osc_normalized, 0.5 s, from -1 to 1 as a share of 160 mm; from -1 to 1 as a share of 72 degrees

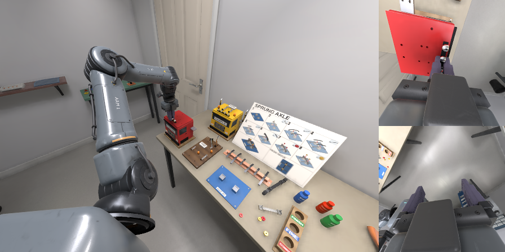R 420 -375 629, 0 0 -100, 0 -100 0, 94. L 109 759 204, 0 0 -100, -81 -58 0, 10. Base. Head 85 39. Camera 167 85 678, 7 77 -63, 100 -9 0

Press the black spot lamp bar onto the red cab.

[0.000, 0.000, 0.000, 0.000, 0.000, 0.000, -1.00, 0.002, -0.008, -0.040, 0.000, 0.000, 0.000, 0.99, 0.000, 0.000, 0.000, 0.000, 0.000]
